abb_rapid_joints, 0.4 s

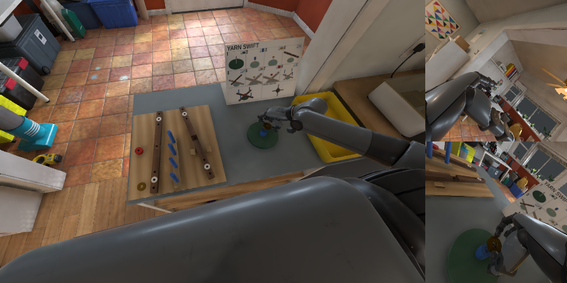R joints -14 75 -18 116 62 -32 -1, 457 -367 89, 1 1 -100, 88 47 1, 19, tips 17 22 108, 26 69 109, 6 45 65, -13 42 58. L joints -14 61 69 133 -138 64 -71, 437 460 693, 99 -13 1, -13 -96 -24, 96, tips 17 13 122, 29 -106 123, 6 -107 125, -18 -107 121. Torso joints 761. Base. Head -13 62. Camera 113 -15 697, 46 -11 -88, -23 -97 0
T_ROB_R: MoveAbsJ [-14.2,74.6,-18.1,115.9,62.2,-31.6,-1.0], vmax, fine, tool0;
T_ROB_R: g_MoveTo 18.6;
T_ROB_R: Set_thumb [17.1,22.0,107.7];
T_ROB_R: Set_index [26.0,69.3,109.1];
T_ROB_R: Set_middle [5.6,45.0,65.3];
T_ROB_R: Set_ring [-13.5,42.3,58.2];
T_ROB_L: MoveAbsJ [-14.3,60.9,68.9,133.3,-138.0,64.1,-70.8], vmax, fine, tool0;
T_ROB_L: g_MoveTo 96.0;
T_ROB_L: Set_thumb [16.8,12.6,122.0];
T_ROB_L: Set_index [29.1,-106.0,123.5];
T_ROB_L: Set_middle [5.6,-106.9,124.6];
T_ROB_L: Set_ring [-18.0,-107.0,121.0];
Set_torso [761.3];
Set_base [0.0,0.0,0.0];
Set_head [-13.4,61.6];

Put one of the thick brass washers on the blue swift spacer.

T_ROB_R: MoveAbsJ [-14.0,74.2,-18.4,115.5,61.8,-31.5,-1.1], vmax, fine, tool0;
T_ROB_R: g_MoveTo 3.7;
T_ROB_R: Set_thumb [17.3,24.3,106.5];
T_ROB_R: Set_index [25.9,64.7,107.1];
T_ROB_R: Set_ring [-13.3,41.6,58.9];
